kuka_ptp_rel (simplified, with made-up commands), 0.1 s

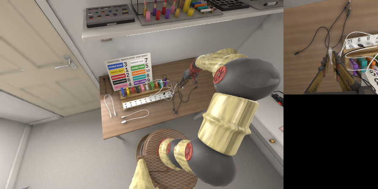R joints 20 -3 45 86 4 46 -32, 552 -170 139, 10 2 -99, -16 99 0, 11. Torso joints 128. Base. Camera 44 190 824, 51 0 -86, 1 -100 0

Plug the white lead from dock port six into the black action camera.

PTP_REL {A1 -0.64, A2 -2.09, A3 0.35, A4 1.83, A5 -0.85, A6 -2.25, A7 7.41}
GRIP(0.0)
